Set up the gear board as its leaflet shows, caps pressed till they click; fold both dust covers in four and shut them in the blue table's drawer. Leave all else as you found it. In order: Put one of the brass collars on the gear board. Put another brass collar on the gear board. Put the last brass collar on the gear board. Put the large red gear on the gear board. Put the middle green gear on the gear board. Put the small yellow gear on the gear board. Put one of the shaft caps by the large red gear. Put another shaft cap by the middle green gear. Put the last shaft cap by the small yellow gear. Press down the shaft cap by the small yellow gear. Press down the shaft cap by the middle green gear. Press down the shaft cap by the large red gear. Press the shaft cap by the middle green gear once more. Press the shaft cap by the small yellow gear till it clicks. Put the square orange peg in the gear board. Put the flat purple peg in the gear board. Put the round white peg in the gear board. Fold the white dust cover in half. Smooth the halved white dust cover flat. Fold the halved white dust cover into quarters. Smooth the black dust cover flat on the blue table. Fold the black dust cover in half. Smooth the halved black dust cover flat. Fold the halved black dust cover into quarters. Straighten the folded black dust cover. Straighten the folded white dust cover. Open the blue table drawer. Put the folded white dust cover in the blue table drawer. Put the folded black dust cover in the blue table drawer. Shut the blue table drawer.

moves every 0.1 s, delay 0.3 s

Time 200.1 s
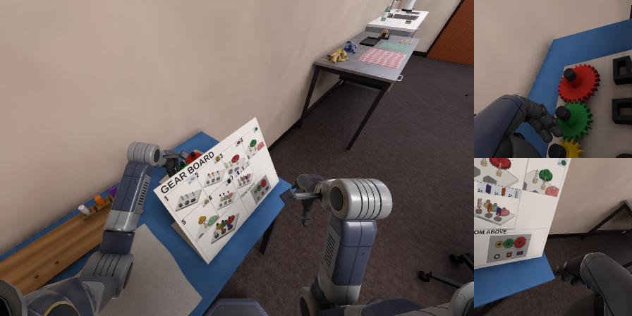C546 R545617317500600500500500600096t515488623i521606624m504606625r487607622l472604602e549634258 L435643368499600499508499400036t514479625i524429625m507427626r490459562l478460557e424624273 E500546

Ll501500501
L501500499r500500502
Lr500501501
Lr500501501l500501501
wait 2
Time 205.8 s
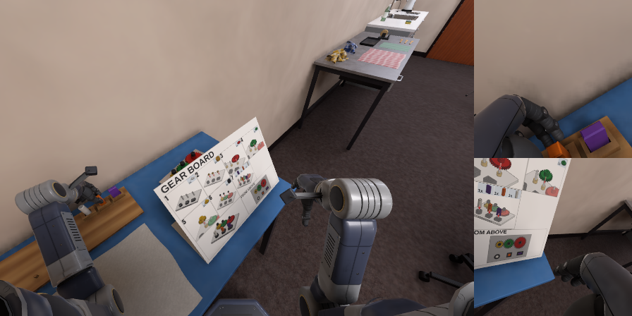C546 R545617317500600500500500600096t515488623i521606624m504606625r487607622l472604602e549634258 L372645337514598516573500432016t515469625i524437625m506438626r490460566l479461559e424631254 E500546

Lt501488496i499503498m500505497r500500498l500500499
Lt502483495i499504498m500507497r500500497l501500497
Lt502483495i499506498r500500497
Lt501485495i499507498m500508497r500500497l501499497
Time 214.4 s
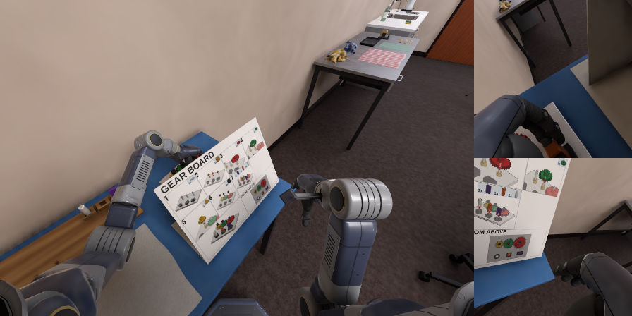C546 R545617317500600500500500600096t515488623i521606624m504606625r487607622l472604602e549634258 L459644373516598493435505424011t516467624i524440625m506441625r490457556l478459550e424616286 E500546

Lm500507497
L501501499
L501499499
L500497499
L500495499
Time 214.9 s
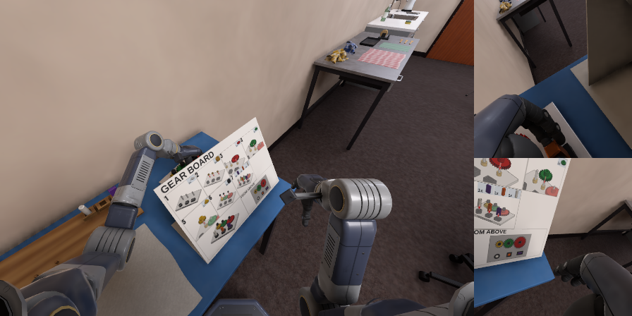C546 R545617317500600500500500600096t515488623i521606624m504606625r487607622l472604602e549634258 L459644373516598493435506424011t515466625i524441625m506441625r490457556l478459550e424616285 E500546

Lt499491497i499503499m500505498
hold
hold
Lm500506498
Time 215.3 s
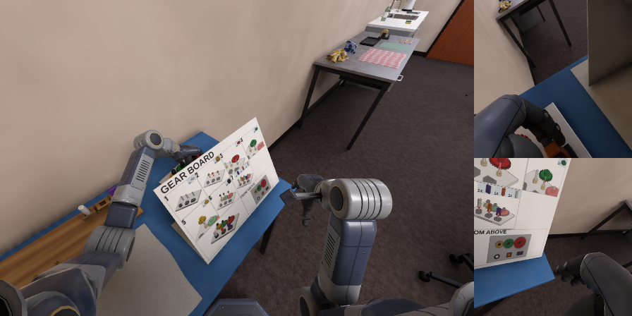C546 R545617317500600500500500600096t515488623i521606624m504606625r487607622l472604602e549634258 L459643373516598493435505424010t515466625i524441625m506440626r490457556l478459550e424616285 E500546

hold
L501500499
L501502499
L500503499
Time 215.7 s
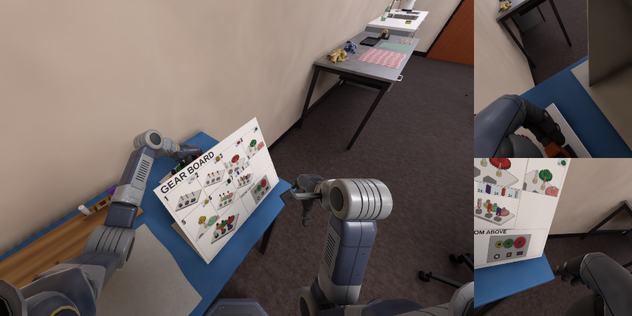C546 R545617317500600500500500600096t515488623i521606624m504606625r487607622l472604602e549634258 L459643373516598493435505424011t515466624i524441625m506440626r490457556l478459550e424616285 E500546

L500503499
hold
hold
Lt500495499i500502500m500503499
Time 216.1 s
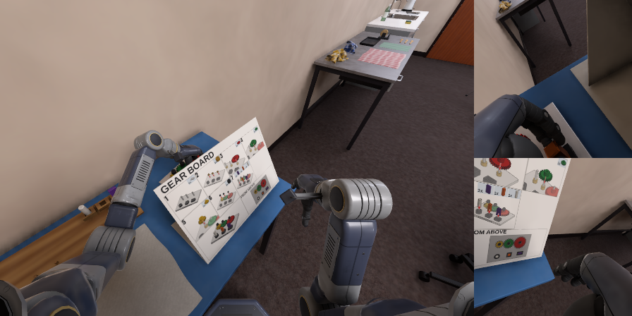C546 R545617317500600500500500600096t515488623i521606624m504606625r487607622l472604602e549634258 L459644373516598493435505424011t515466624i524441625m506440626r490457556l478459550e424616285 E500546

Lt500500501i500500501m500501500
Lt500502500i500498500m500498500
Lt500502500i500497500m500497500
Lt500503499i500496499m500496499
Lt500507500i500492500m500492500r500501502l500501501
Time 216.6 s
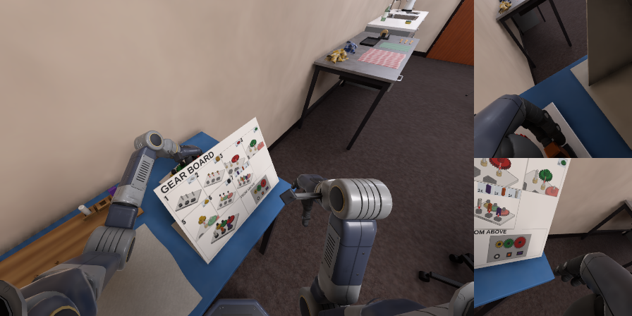C546 R545617317500600500500500600096t515488623i521606624m504606625r487607622l472604602e549634258 L459644373516598493435505424013t515468625i524440626m506439626r490457556l478459550e424616285 E500546

Lt500511500i500489500m500489500r500504504l500501503
Lr500501505l501502506
Li500495500r500501503l501500504
Lr500499504l501500502
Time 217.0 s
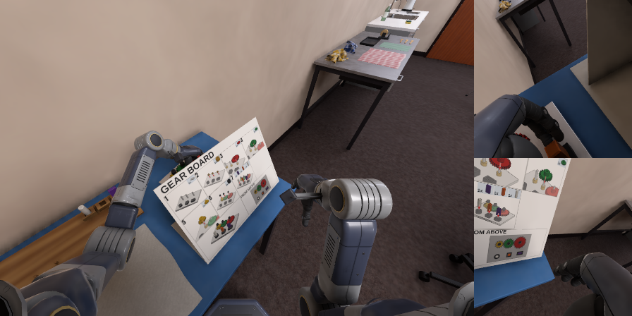C546 R545617317500600500500500600096t515488623i521606624m504606625r487607622l472604602e549634258 L459645373516598493435505424029t515475625i524431625m506430626r490458558l478459552e424617285 E500546

Ll500500502
Lr500500503
Lm501500500l500500502
Lr500500502l500500502
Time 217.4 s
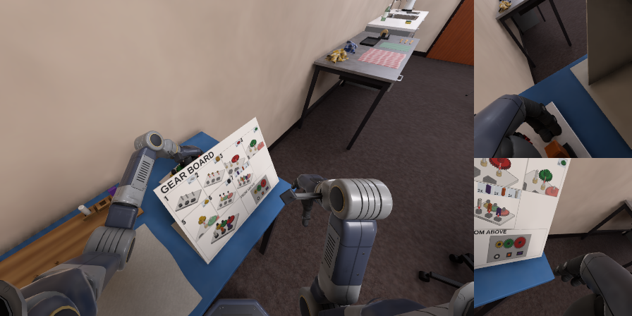C546 R545617317500600500500500600096t515488623i521606624m504606625r487607622l472604602e549634258 L459645373516598493435505424039t515480625i524427625m506426626r490459563l479460556e424617285 E500546

Lr500501501
Lr500501501
Ll501501501
L500496499t500501500i500499500m500499500
L500489499
L494482496
L484477491
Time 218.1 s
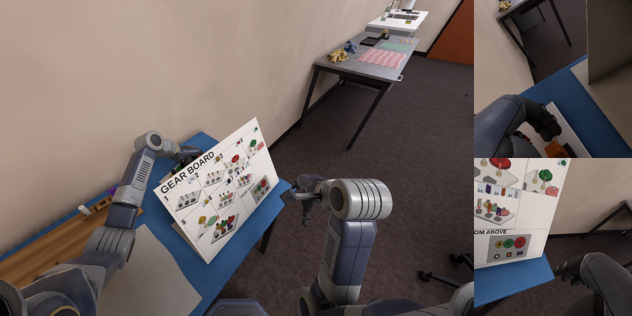C546 R545617317500600500500500600096t515488623i521606624m504606625r487607622l472604602e549634258 L459644373516598493435505424039t515480625i524426625m507426626r490460566l479461560e424616285 E500546

L473478486500500501500
L463486482500501503500
L458493479499502504500
L458496478499501504500
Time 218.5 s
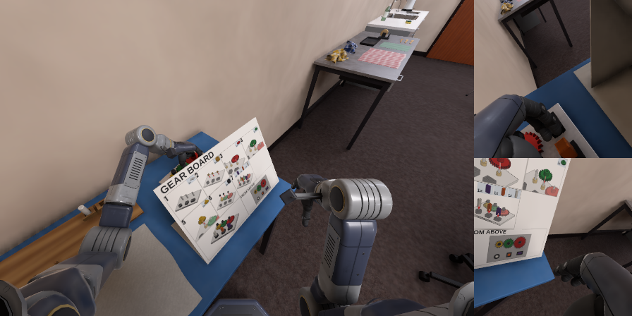C546 R545617317500600500500500600096t515488623i521606624m504606625r487607622l472604602e549634258 L450635369515599493435505424041t515481625i524426625m507425626r490460566l479461560e420616284 E500546

L458497480501501504500e483500486
L456499482502501504500
L455499484502501504500
L455500486502501504500
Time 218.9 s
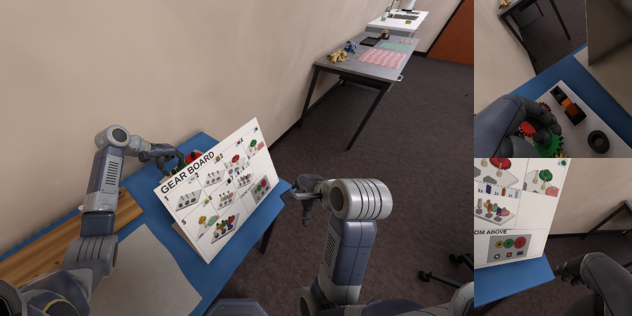C546 R545617317500600500500500600096t515488623i521606624m504606625r487607622l472604602e549634258 L434634361510599493434501425041t515481625i524426625m507425626r490460566l479461560e414617278 E500546

L454500488503501504500
L454500489503501504500
L454499489502500503500
L454500488502500502500
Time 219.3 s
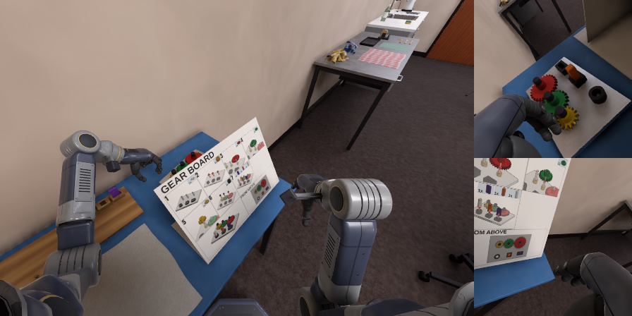C546 R545617317500600500500500600096t515488623i521606624m504606625r487607622l472604602e549634258 L413634355504600497433501426041t515481625i524426625m507425626r490460566l479461560e408616273 E500546

L456502487
L459506486500500501500
L466507488
L478506491
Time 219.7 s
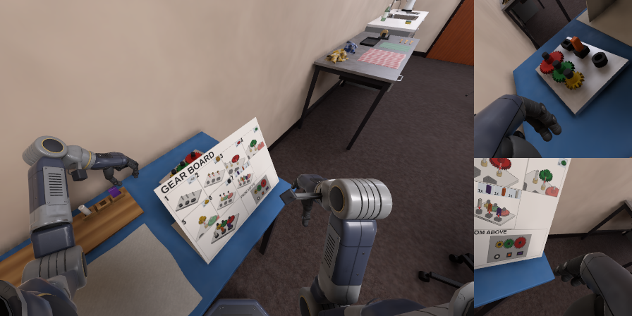C546 R545617317500600500500500600096t515488623i521606624m504606625r487607622l472604602e549634258 L393635350501600500432501426041t515481625i524426625m507425626r490460566l479461560e402613270 E500546

L489503495
hold
hold
hold
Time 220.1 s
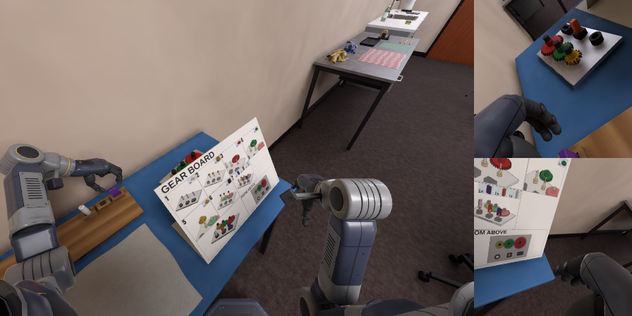C546 R546617317500600500500500600096t515488623i521606624m504606625r487607622l472604602e550634258 L382638347501600500432501426041t515481625i524426625m507425626r490460566l479461560e399611269 E500546

L501501499
L500503499499500499500
L500507499498500499500
L501510500
L501511500499500499500
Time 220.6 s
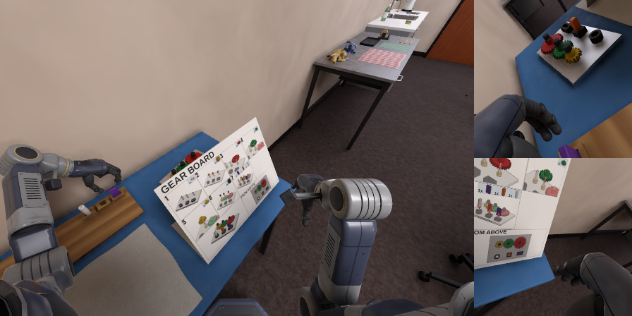C546 R545617317500600500500500600096t515488623i521606624m504606625r487607622l472604602e549634258 L381638347501600500433500426041t515481625i524426625m507425626r490460566l479461560e399611269 E500546

L501510499
L501507499
L501505499
hold
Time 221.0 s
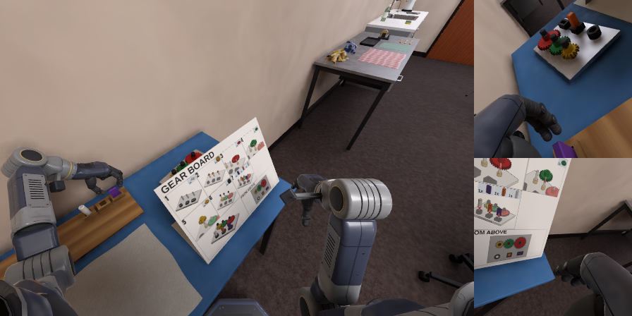C546 R545617317500600500500500600096t515488623i521606624m504606625r487607622l472604602e549634258 L381643347503600497433500426041t515481625i524426625m507425626r490460566l479461560e400611270 E500546

hold
hold
Lt500494500i500505500m500506500
hold
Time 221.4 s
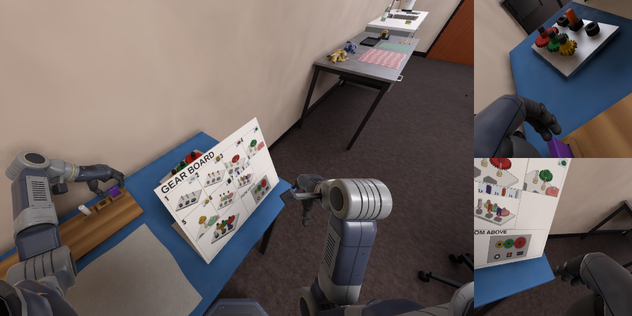C546 R545617317500600500500500600096t515488623i521606624m504606625r487607622l472604602e549634258 L381645347503600497433500426041t515481625i524426625m507425626r490460566l479461560e400611269 E500546

Lt500494500i500505500m500506500
Lt500495500i500505500m500506500
Lt500495500i500505500m500506500
Lt500498500i500505500m500503500
Lt500500499i500506500m500501499
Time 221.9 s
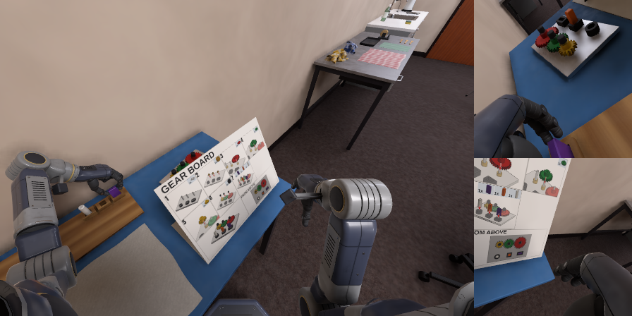C546 R545617317500600500500500600096t515488623i521606624m504606625r487607622l472604602e549634258 L381645347503600497433500426027t515474625i524432625m507433626r490460566l479461560e400611269 E500546

Lt501493498i499502499m499504498l500500499
Lt501486497i499503499m499507498r500500498l500500498
Lr500500497l501500497
Li499504499m500506498r500500497
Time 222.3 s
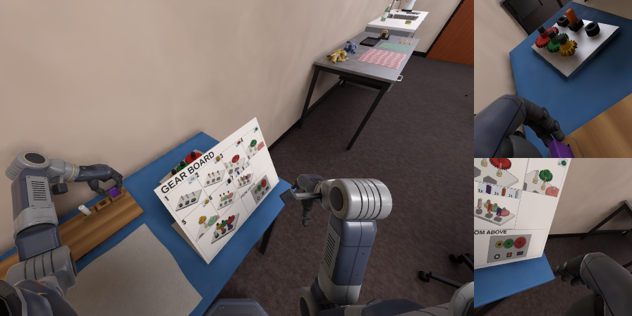C546 R545617317500600500500500600096t515488623i521606624m504606625r487607622l472604602e549634258 L381645347503600497433500426024t515475625i524436626m506435626r490460566l479461560e400611269 E500546

Li499505498m500507497r500500497l501499497
Lm500508497r500500497
Lr500500497l500500498
Lt499490497i500502499r500500497l500500498
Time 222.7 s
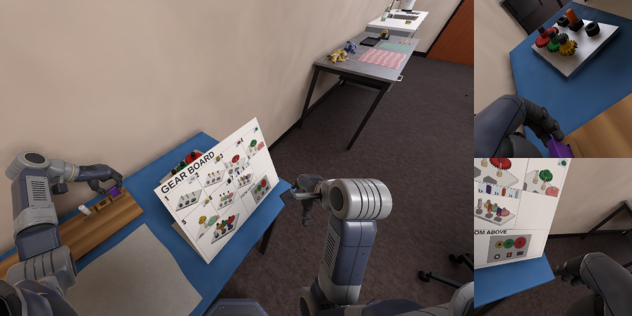C546 R545617317500600500500500600096t515488623i521606624m504606625r487607622l472604602e549634258 L381645347503600497433500426022t516472624i524436625m506434626r490460562l479461556e400611269 E500546

L501498499
L501497499i499501500r500499498l500499498e497498498
L501494499
L501491499
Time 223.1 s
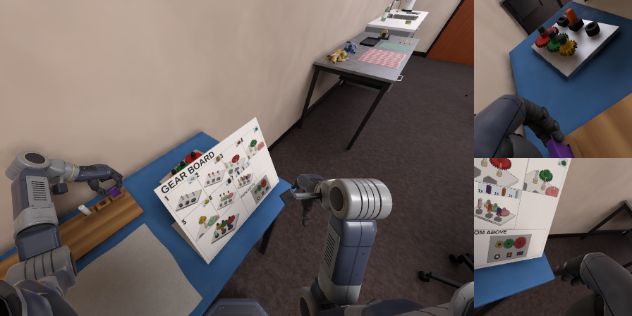C546 R545617317500600500500500600096t515488623i521606624m504606625r487607622l472604602e549634258 L381645347503600497433500426021t516472624i524437624m506434626r491460559l479460553e400611269 E500546

L501489499t498490498r499499499l500499499
L501489499
L501490499
L501493499r500499499l500499499
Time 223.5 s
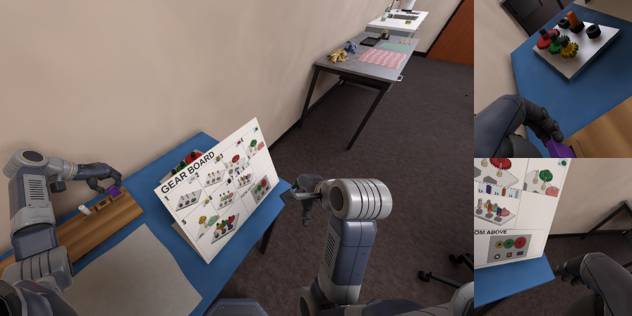C546 R545617317500600500500500600096t515488623i521606624m504606625r487607622l472604602e549634258 L381642347502600497433500426021t516472624i523437625m506434626r490459557l479459552e399610269 E500546

L501495499
hold
hold
hold
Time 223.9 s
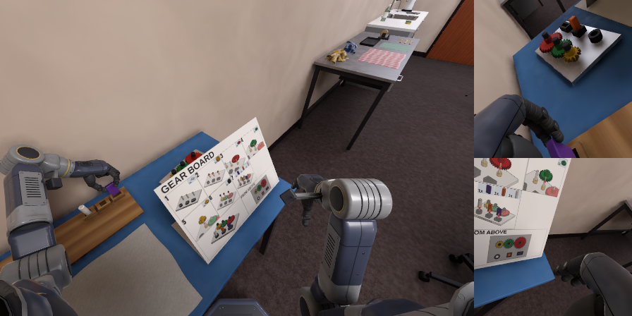C546 R545617317500600500500500600096t515488623i521606624m504606625r487607622l472604602e549634258 L381639347503600497433500426021t515472625i523437625m506434626r490458556l478458551e398609270 E500546

L504495497
L509491495
L518490493
L527491492
L534495495
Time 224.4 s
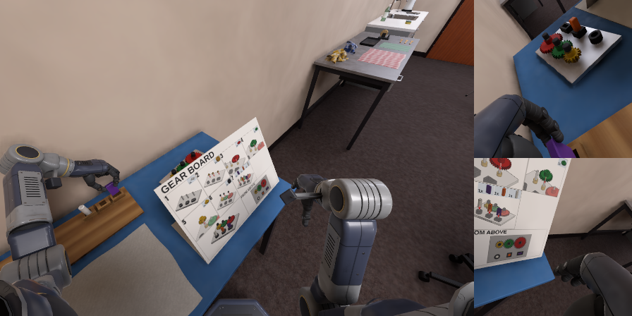C546 R545617317500600500500500600096t515488623i521606624m504606625r487607622l472604602e550634258 L382637346503600497433500426021t515472625i523437625m506434626r490458556l478458551e399610269 E500546

L538498498t498490497r500499500
L539499501500500500500
L539499504
L539499507
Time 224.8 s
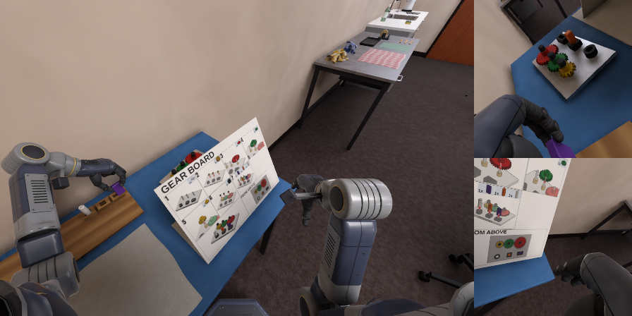C546 R545617317500600500500500600096t515488623i521606624m504606625r487607622l472604602e549634258 L394635344502600498433500426021t515472625i523437625m506434626r490458556l478458551e404616267 E500546

L538499508
L537499510501499500500e509504504
L536500512501498500500
L535500514502498500500
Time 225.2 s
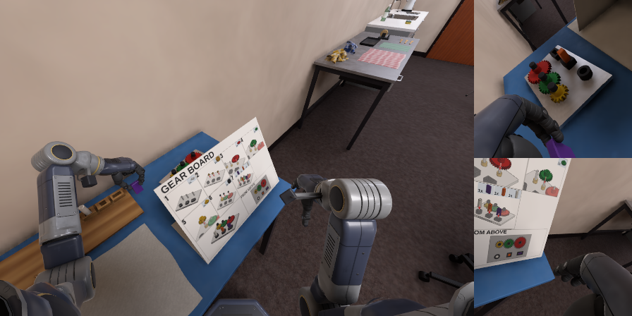C546 R545617317500600500500500600096t515488623i521606624m504606625r487607622l472604602e549634258 L411635347502600498433500426021t514472624i523437625m506434626r490457556l478458551e410620268 E500546

L535499516502498500500
L534499517502497500500
L533499519502497500500
L530499522
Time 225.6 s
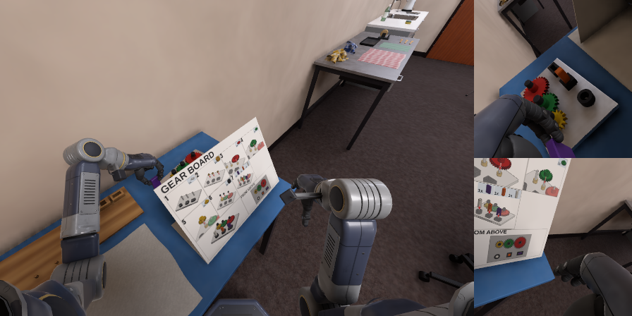C546 R545617317500600500500500600096t515488623i521606624m504606625r487607622l472604602e549634258 L427635353502600499435501424021t514472624i523437625m506434626r490457556l478458551e414621270 E500546

L528499525501499500500
L526499527t498489497i500502500m500509496
L525500528501500500500t498488497m500510496
L525500528t498486496i500503499m500511496
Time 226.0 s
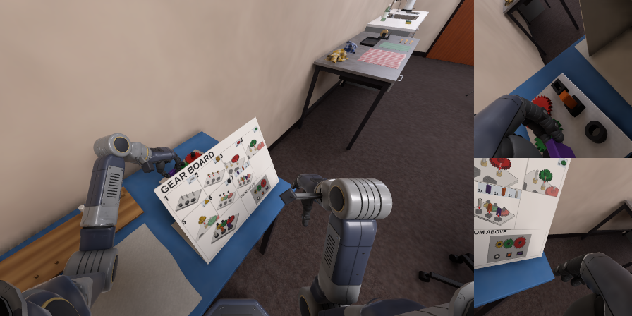C546 R545617317500600500500500600096t515488623i521606624m504606625r487607622l472604602e549634258 L440635363502600501437502422021t514472624i523437625m506434626r490457556l478458551e418619277 E500546

L525500527t499486496
L525500527
L526500526
L528502520
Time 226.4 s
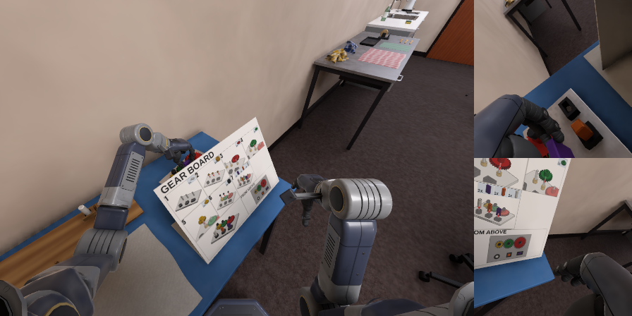C546 R545617317500600500500500600096t515488623i521606624m504606625r487607622l472604602e549634258 L451635375502600501437502422020t513471624i524438625m506434626r490457556l478458551e421613287 E500546

L529504513
L523504507
L515502503
hold
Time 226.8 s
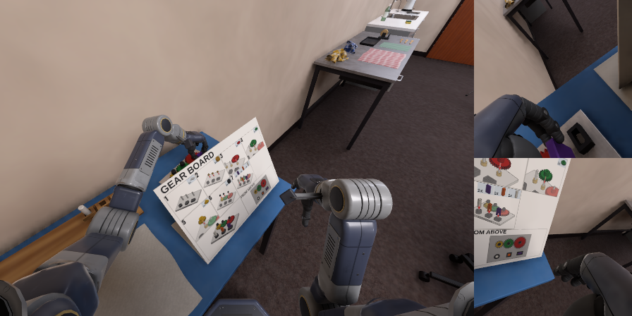C546 R545617317500600500500500600096t515488623i521606624m504606625r487607622l472604602e549634258 L463636386502600501437502422020t513471624i524438624m506434626r490457556l478458551e428608295 E500546

L501499499
hold
hold
hold
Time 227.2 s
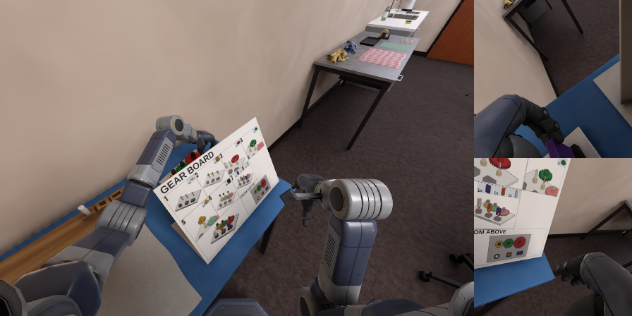C546 R545617317500600500500500600096t515488623i521606624m504606625r487607622l472604602e549634258 L468637388502600502437502422020t513471624i524438624m506434626r490457556l478458551e429608296 E500546

hold
Lt501486496i499501500m500512495
Le497498501
hold
L499499499t499491498i500499500m500510496
hold
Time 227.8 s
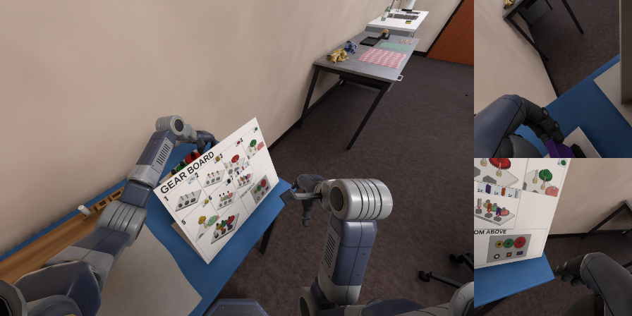C546 R545617317500600500500500600096t515488623i521606624m504606625r487607622l472604602e549634258 L468637387502600502437502422020t514471624i523438625m506434626r490457556l478458551e429607296 E500546

hold
L500500499m500509496
L500502499501499499500
L499502499501498498500
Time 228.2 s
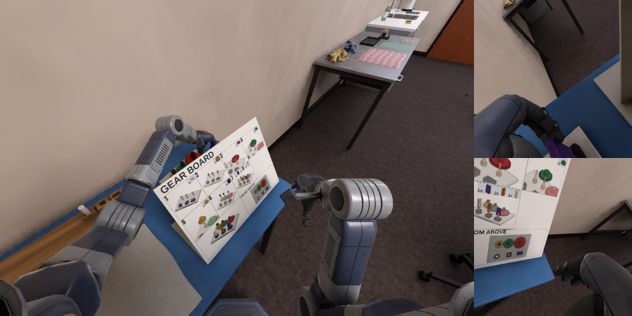C546 R545617317500600500500500600096t515488623i521606624m504606625r487607622l472604602e549634258 L468637388502600502437503422021t514472624i524437625m506434626r490457556l478458551e429607296 E500546

L499502499
hold
L500500499
hold
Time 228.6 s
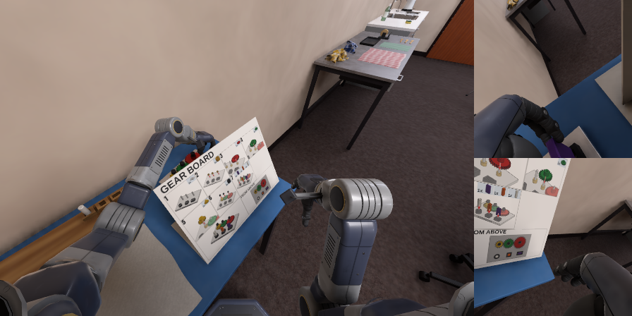C546 R545617317500600500500500600096t515488623i521606624m504606625r487607622l472604602e549634258 L468638388504600503439504421021t514472624i524437625m506434626r490457556l478458551e428608295 E500546

hold
L501500498500499500500
L501500498500498500500
L501501498
L501502499
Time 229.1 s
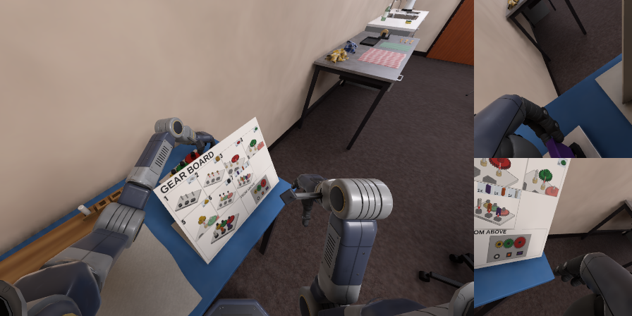C546 R545617317500600500500500600096t515488623i521606624m504606625r487607622l472604602e549634258 L468639388504600503439504421021t514472624i524437625m506434626r490457556l478458551e429608295 E500546

L501504499
L500504499
L500502499
hold
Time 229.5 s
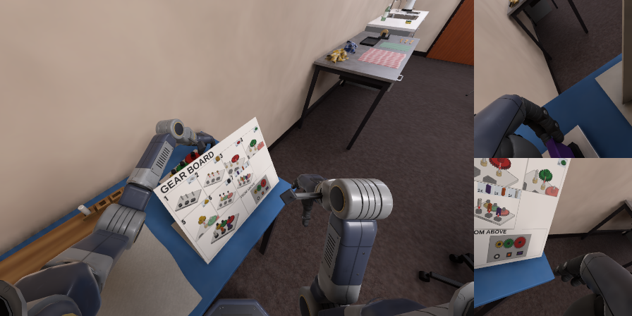C546 R545617317500600500500500600096t515488623i521606624m504606625r487607622l472604602e549634258 L468640388504600502440504420021t514472624i524437625m506434626r490457556l478458551e429609295 E500546

hold
L500501498
L500503498
L500505499
L500505499
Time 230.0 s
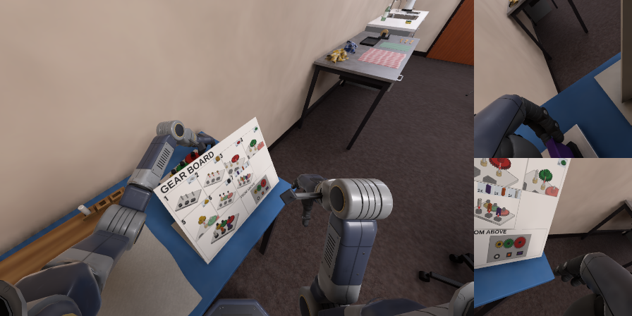C546 R545617317500600500500500600096t515488623i521606624m504606625r487607622l472604602e549634258 L468641388504600502440504420021t514472624i524437625m506434626r490457556l478458551e429610294 E500546

L500504499
L500504499
L500503499
L500503498
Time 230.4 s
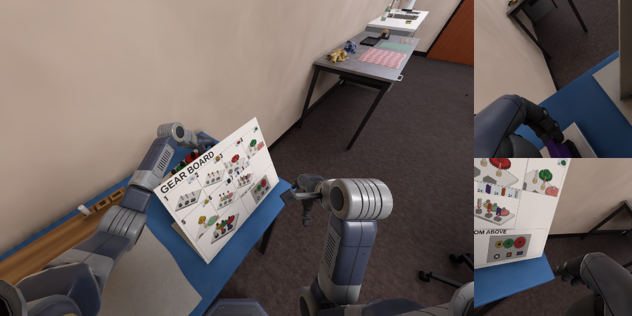C546 R545617317500600500500500600096t515488623i521606624m504606625r487607622l472604602e549634258 L468643387504600502440504420021t514472624i524437625m506434626r490457556l478458551e429610294 E500546

Lt500489497i500501500m500511496
Lt500488497
Lt500487496i499502499m499512495
hold
